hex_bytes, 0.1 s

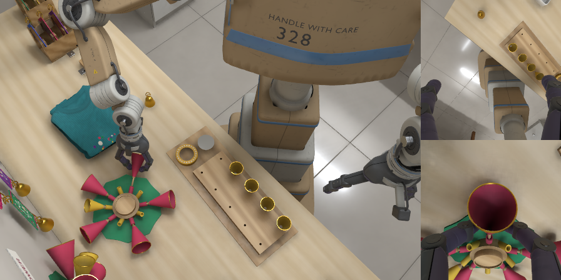R -204 1087 430, -5 96 -27, 98 -1 -19, 19, tips 0 -18 146, 0 17 146. L 315 705 231, 0 100 0, -100 0 9, 126, tips 0 75 146, 0 -74 147. Base. Camera 1130, 2 90 43, 100 -2 0

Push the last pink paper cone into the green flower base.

7DB806816800800800F78800800800800800800800800800800800800000800800800800800800800800800
